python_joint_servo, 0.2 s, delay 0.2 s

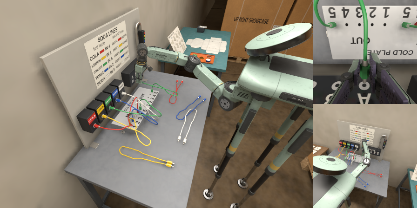R joints 23 109 -80 62 98 -100 30, 859 119 210, 14 3 -99, -21 98 0, 17. Torso joints 619. Base. Camera 170 938 915, 41 -62 -66, -84 -55 -1
arm.servo_j([0.395, 1.897, -1.389, 1.089, 1.713, -1.747, 0.529])
arm.gripper.move(0.017)
torso.move(0.619)
base.move(0.000, 0.000, 0.000)

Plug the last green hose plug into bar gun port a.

arm.servo_j([0.394, 1.885, -1.394, 1.088, 1.700, -1.735, 0.530])
arm.gripper.move(0.000)
